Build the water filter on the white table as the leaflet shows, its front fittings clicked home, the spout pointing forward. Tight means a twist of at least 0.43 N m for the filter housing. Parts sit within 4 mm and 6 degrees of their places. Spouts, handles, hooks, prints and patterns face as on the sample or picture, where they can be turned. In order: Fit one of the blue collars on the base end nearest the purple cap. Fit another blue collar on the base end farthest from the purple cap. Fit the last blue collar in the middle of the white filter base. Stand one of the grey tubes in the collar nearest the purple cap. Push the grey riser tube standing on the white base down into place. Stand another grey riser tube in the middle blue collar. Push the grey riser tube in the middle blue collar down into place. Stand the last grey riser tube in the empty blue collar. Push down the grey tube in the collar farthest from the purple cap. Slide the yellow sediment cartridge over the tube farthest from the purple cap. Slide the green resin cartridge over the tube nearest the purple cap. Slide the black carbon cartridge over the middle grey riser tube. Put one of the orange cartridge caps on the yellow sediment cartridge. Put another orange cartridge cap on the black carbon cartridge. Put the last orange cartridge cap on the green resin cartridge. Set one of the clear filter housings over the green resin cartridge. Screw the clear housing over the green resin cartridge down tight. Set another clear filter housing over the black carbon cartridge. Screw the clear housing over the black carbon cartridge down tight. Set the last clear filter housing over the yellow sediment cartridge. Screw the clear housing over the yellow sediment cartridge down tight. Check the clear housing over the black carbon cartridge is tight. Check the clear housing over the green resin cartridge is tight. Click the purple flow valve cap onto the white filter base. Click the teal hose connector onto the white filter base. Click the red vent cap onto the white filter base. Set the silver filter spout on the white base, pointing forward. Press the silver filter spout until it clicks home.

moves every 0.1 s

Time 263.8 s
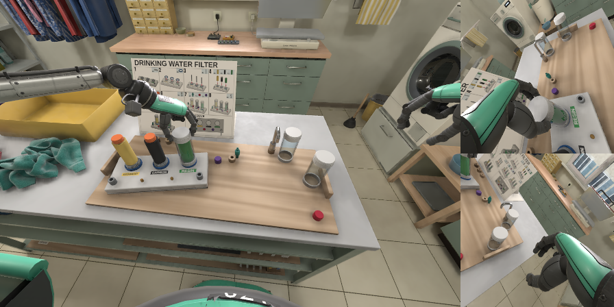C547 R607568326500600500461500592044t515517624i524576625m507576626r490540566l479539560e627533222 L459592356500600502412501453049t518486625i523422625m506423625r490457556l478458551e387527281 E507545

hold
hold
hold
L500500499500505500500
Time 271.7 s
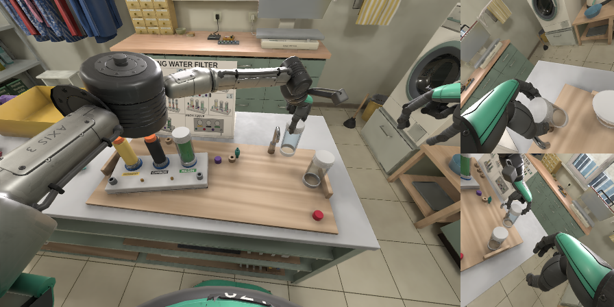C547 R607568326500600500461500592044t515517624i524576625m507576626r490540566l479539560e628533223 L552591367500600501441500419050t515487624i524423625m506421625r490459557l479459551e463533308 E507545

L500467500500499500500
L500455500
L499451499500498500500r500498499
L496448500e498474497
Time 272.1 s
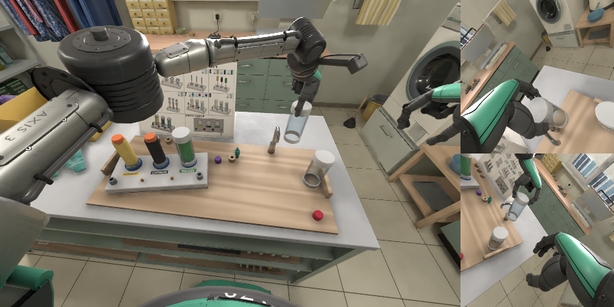C547 R607568326500600500461500592044t515517624i524576625m507576626r490540566l479539560e627533223 L552572367500600501443501418050t515487624i524423625m506421625r490458556l478459551e462526308 E507545

L492448500500498500500
L483451498
L474456497500499501500
L464465496500498501500
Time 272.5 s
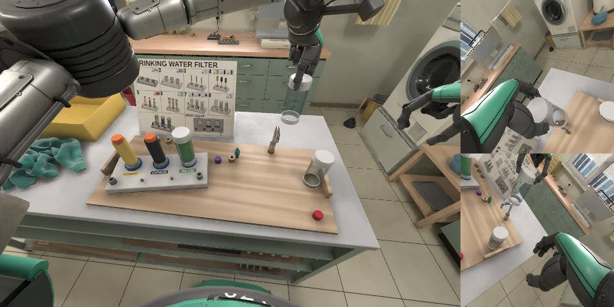C547 R607568326500600500461500592044t515517624i524576625m507576626r490540566l479539560e627533223 L544552366500600501445501417050t515487624i524423625m506421625r490457556l478459551e457516307 E507545

L457473495500498500500e458485500
L451482494500498500500e451489498
L448490494e450495496
L448498494499499501500e451501494
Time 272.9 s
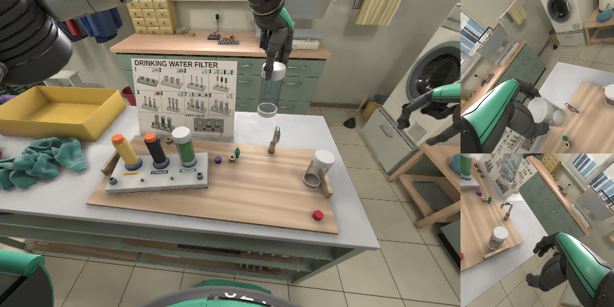C547 R607568326500600500461500592044t515517624i524576625m507576626r490540566l479539560e628533223 L523545364500600502447501415050t515487624i524423625m506422625r490457556l478459551e437511306 E507545

L448501494499498500500e451503491
L448502494e452504488
L447504494499499501500e454506485
L447504494499498501500e457508483
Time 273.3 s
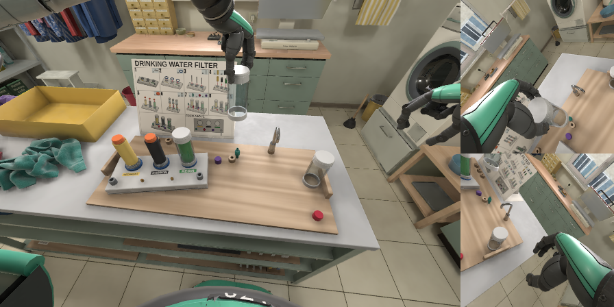C547 R607568326500600500461500592044t515517624i524576625m507576626r490540566l479539560e628533223 L500546361500600501449501414050t515487624i524423625m506422625r490457556l478459551e416514301 E507545

L448504494e458510480
L448503494e461509478
L448503494500498501500e464508476
L449502493
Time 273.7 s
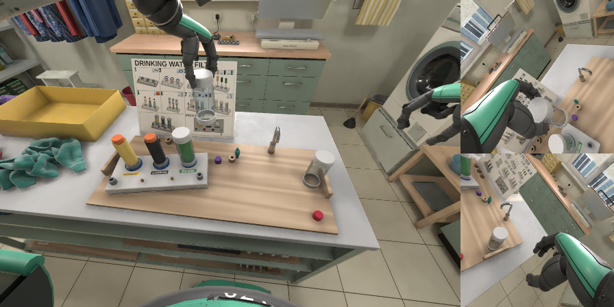C547 R607568326500600500461500592044t515517624i524576625m507576626r490540566l479539560e628533223 L478548358499600502451501413050t515487624i524423625m506422625r490457556l478459551e399517292 E507545

L449503493499498500500
L449503494
L449504495499499501500
L449505494500498501500
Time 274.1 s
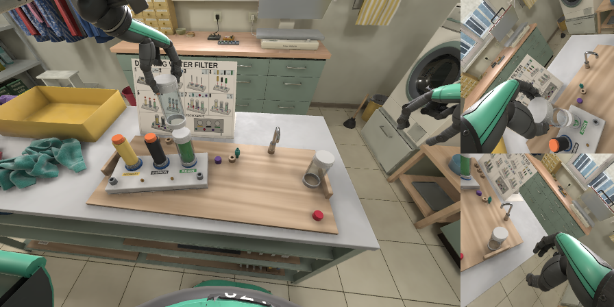C547 R607568326500600500461500592044t515517624i524576625m507576626r490540566l479539560e628533223 L455550356499600501453500412050t515487624i524423625m506422625r490457556l478459551e386523279 E507545

L450506494500498500500
L453508495
L460511495499499500500
L475515497
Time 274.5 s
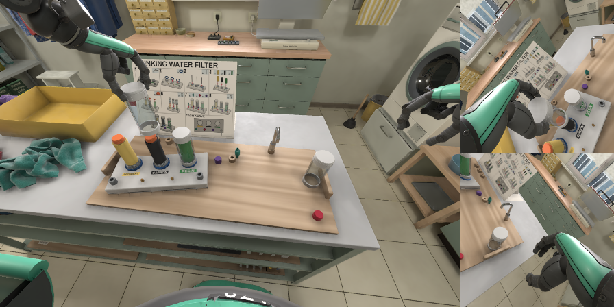C547 R607568326500600500461500592044t515517624i524576625m507576626r490540566l479539560e628533223 L436554353500600501455501411050t515487624i524423625m506422625r490457556l478459551e378528267 E507545

L490516499500499501500
L498511500
hold
hold
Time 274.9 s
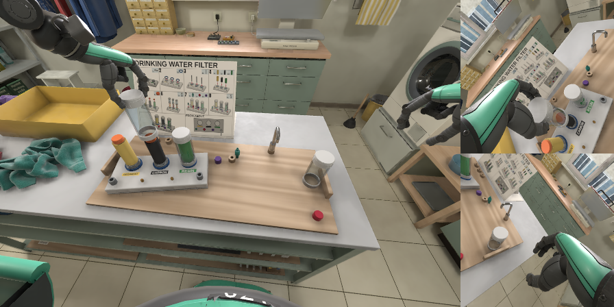C547 R607568326500600500461500592044t515517624i524576625m507576626r490540566l479539560e627533223 L435558353499600501456500410050t515487624i524423625m506422625r490457556l478459551e376530264 E507545

Lt502477496
L500500500
L499502501
L499505502
L500506501
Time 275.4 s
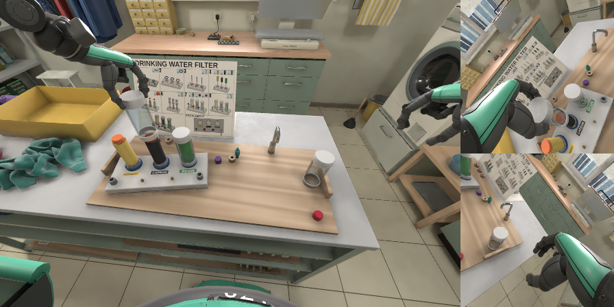C547 R607568326500600500461500592044t515517624i524576625m507576626r490540566l479539560e628533223 L435559354499600501456500410050t516487624i524423625m506422625r490457556l478459551e377530264 E507545

L500506500
L500505500
L500505500
L500506499
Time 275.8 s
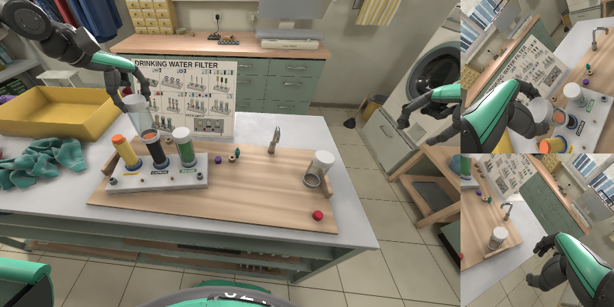C547 R607568326500600500461500592044t515517624i524576625m507576626r490540566l479539560e628533223 L435562354499600501456500410050t516487624i524423625m506422625r490457556l478459551e376530264 E507545

L500506499
L501506500
L500505500
L500503500
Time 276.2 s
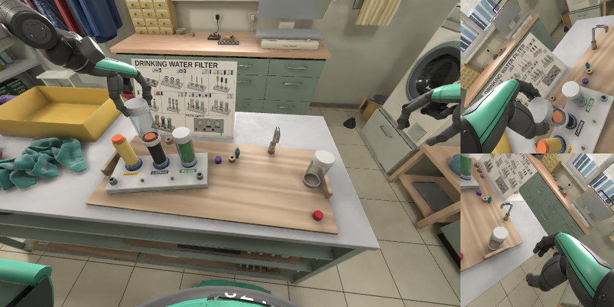C547 R607568326500600500461500592044t515517624i524576625m507576626r490540566l479539560e628533223 L435565354499600501456500410050t516487624i524423625m506422625r490457556l478459551e376531264 E507545

hold
hold
hold
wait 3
L501499499
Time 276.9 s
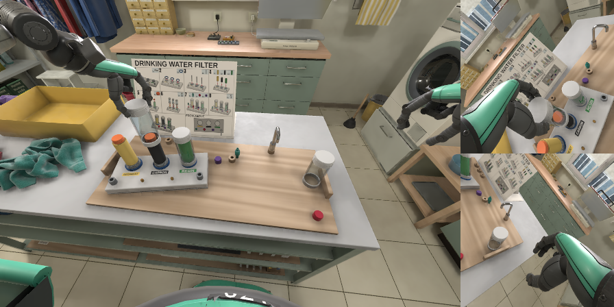C547 R607568326500600500461500592044t515517624i524576625m507576626r490540566l479539560e628533223 L435565354499600501456500410050t516487624i524423625m506422625r490457556l478459551e376531264 E507545

hold
L500499500
hold
L500500500500499499500
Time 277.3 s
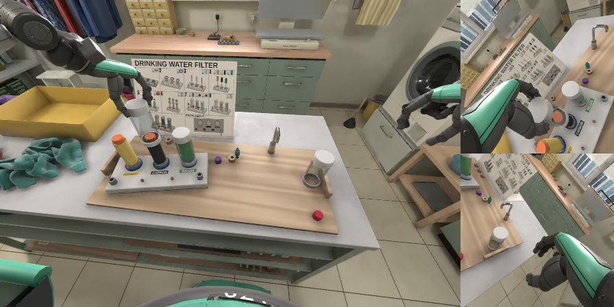C547 R607568326500600500461500592044t515517624i524576625m507576626r490540566l479539560e628533223 L435565354499600501456500410050t516487624i524423625m506422625r490457556l478459551e376531264 E507545

L500507500500493499500
L500514500500487500500
L500518499500484500500
L499520499500483500500
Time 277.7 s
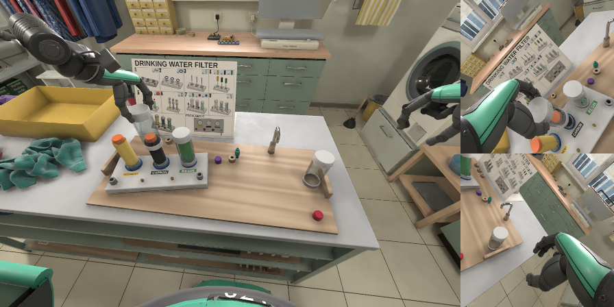C547 R607568326500600500461500592044t515517624i524576625m507576626r490540566l479539560e628533223 L435570354499600500471500404050t516487624i524423625m506422625r490457556l478459551e376532263 E507545

L499520500500482499500
L500520500500482499500
L500520500500482500500e502499507
L499521500500482500500e503499508
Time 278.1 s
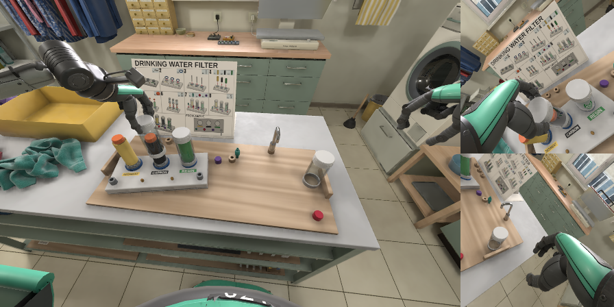C547 R607568326500600500461500592044t515517624i524576625m507576626r490540566l479539560e628533223 L435580354500600500497500400050t516487624i524423625m506422625r490457556l478459551e377533265 E507545

L500517500500483500500e503500508
L500516499500485500500e504502509
L500511500500491500500
L500510500
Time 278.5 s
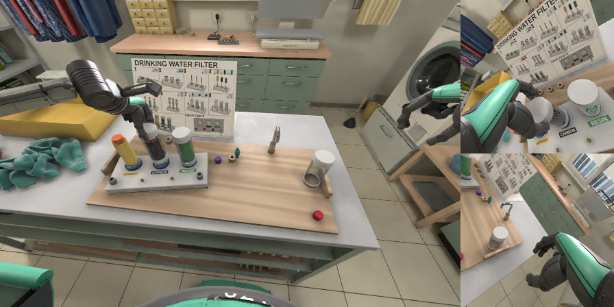C547 R607568326500600500461500592044t515517624i524576625m507576626r490540566l479539560e627533223 L434587354500600501518500402050t516487624i524423625m506422625r490457556l478459551e378533268 E507545

L500509499
L500508499500504500500
L500506499500521500500
L499506500499540500500t499477496
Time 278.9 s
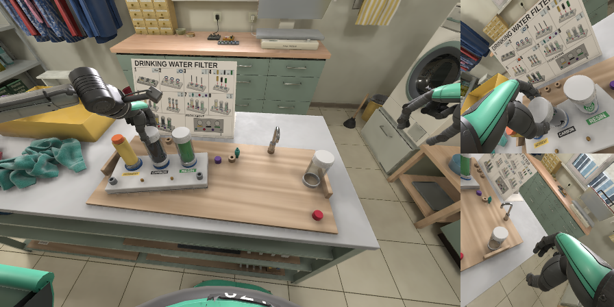C547 R607568326500600500461500592044t515517624i524576625m507576626r490540566l479539560e627533223 L435590354500600500506500400050t517488624i524423625m506422625r490457556l478459551e377534267 E507545

L498502500500546500500
L499500499500545500500
L499501500500543500500
L499501500500543499500
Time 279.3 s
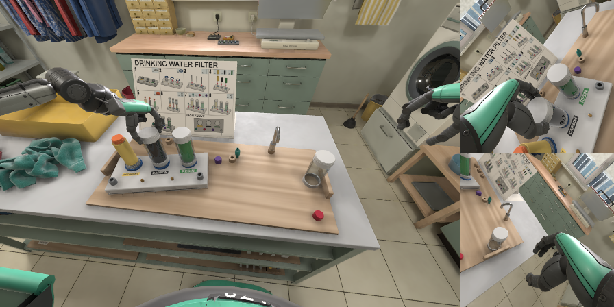C547 R607568326500600500461500592044t515517624i524576625m507576626r490540566l479539560e628533223 L434590354499600500443499418050t515487624i524423625m506422625r490457556l478459551e376534264 E507545

L499501500500544499500
L499501501500547499500e511499524
L498501501500550500500
L498501501501551500500
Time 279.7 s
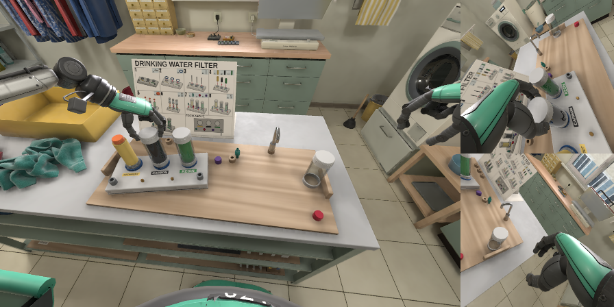C547 R607568326500600500461500592044t515517624i524576625m507576626r490540566l479539560e628533223 L434590354499600500404500473050t516487624i524422625m506422625r490457556l478459551e381535273 E507545

L499501501500552499500e527501540
L498501502500552500500
L498501502500552500500
L498501502500551500500e537500536
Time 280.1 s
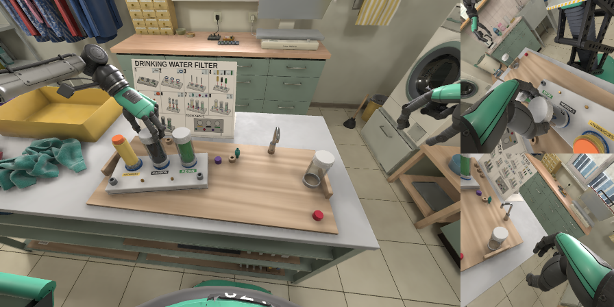C547 R607568326500600500461500592044t515517624i524576625m507576626r490540566l479539560e627533223 L434590354500600501412500547050t516487624i524422625m506421625r490457556l478459551e393536290 E507545

L499501502500545500500t499486498i499508499m500509498
L499501502500526500500t500497500i500502500m500502500
L499501502500509500500t500501500i500499500m500499500
Lt499502500i500499500m500499500
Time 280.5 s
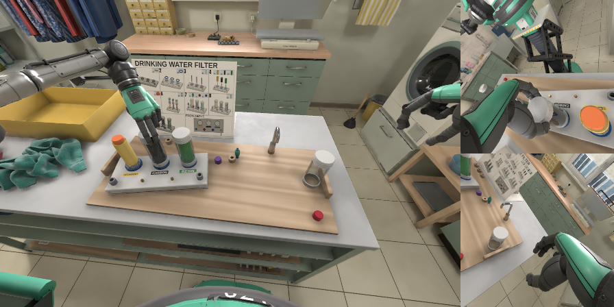C547 R607568326500600500461500592044t515517624i524576625m507576626r490540566l479539560e627533223 L434590354501600500438500579053t517487624i524420625m506419626r490457556l478459551e401535297 E507545

Lt499502500i500499500m500499500
Lt499503500i500499500m500499500
Lt500505500i499495500m500495500r500501502l500501501
Lt499504500i499494500m500495500r500504503l501502505
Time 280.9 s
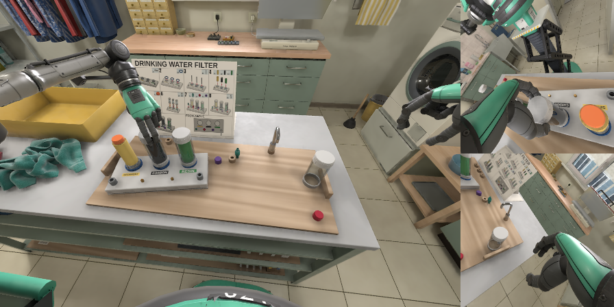C547 R607568326500600500461500592044t515517624i524576625m507576626r490540566l479539560e627533223 L434590354500600500438500579059t516491624i524417625m506417626r490457556l478459551e402535297 E507545

Lr500501505l500501504
Li500499500m500499500r500501503l500501503
L500499500500494500500t499500500r500499505l500501504
L500499500500473500500r500501505l501501504
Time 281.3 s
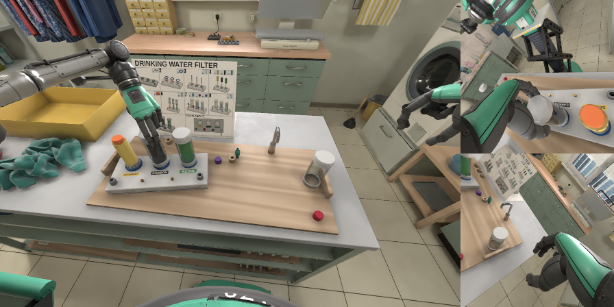C547 R607568326500600500461500592044t515517624i524576625m507576626r490540566l479539560e627533223 L434591354500600501436500577065t515493624i524413625m506413626r490459561l478461556e401535296 E507545

L500500499500454500500l501500504e467500473
L499499499500447500500r500500502
L500499498500445499500r500500501
L501498499500445499500r500500501e467496457
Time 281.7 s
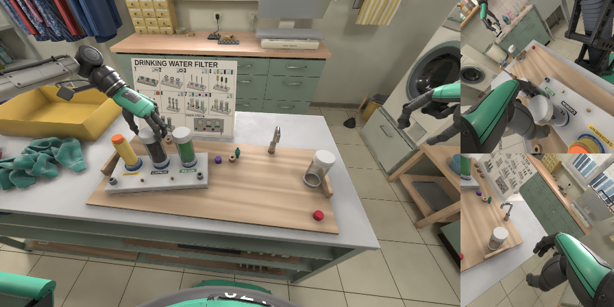C547 R607568326500600500461500592044t515517624i524576625m507576626r490540566l479539560e628533223 L434591354499600500401499514065t515493624i524414625m506413626r490460565l479461560e387535282 E507545

L501498499501446499500
L501499499501449499500
L501499499501451499500
L501499500501454499500
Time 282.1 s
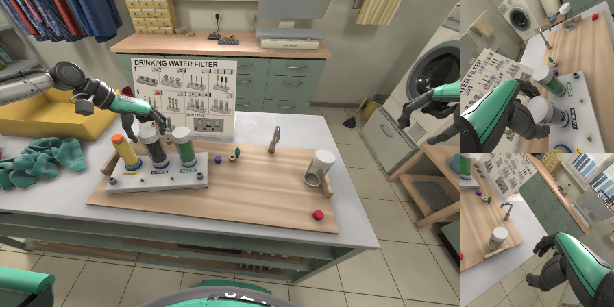C547 R607567326500600500461500592044t515517624i524576625m507576626r490540566l479539560e628533223 L434590354500600500419500441065t515493624i524414625m506413626r490460566l479461560e377534267 E507545

L501499500500457499500
L501499500499458500500
L500499500500457500500
L500499501501456500500
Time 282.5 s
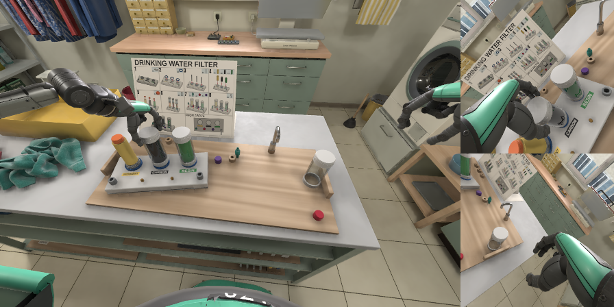C547 R607567326500600500461500592044t515517624i524576625m507576626r490540566l479539560e628533223 L434590353500600500471500404065t515493624i524414625m506413626r490460566l479461560e376534263 E507545

L500500501500452500500e507494519
L499500501499448500500
L499499501500446501500
L499501501499445501500
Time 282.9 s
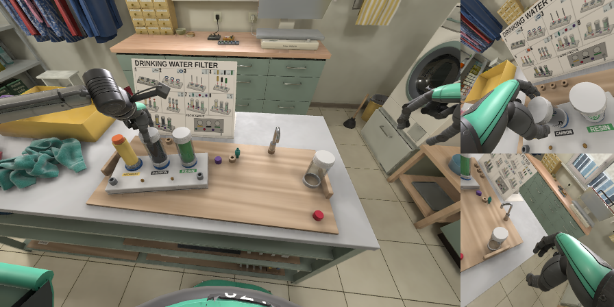C547 R607568326500600500461500592044t515517624i524576625m507576626r490540566l479539560e628533223 L434590354501600501543500410065t515493624i524414625m506413626r490460566l479461560e381533274 E507545

L499500501499445501500
L500500500499445501500e535497542
L500500500499445501500
L500500500498445501500e536496533
